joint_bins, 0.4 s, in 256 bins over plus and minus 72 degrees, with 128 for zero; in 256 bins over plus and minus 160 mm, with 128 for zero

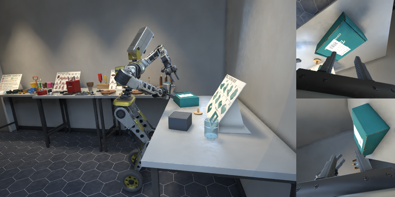R joints 85 93 -123 133 46 24 -71, 361 -184 157, 60 80 -7, -10 -1 -99, 50. L joints 129 28 -113 127 86 -60 50, 395 40 206, 45 -17 -87, 71 66 24, 50. Torso joints 348. Base. Camera 294 -1537 418, -10 97 -23, 99 9 -6

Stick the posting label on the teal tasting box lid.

done
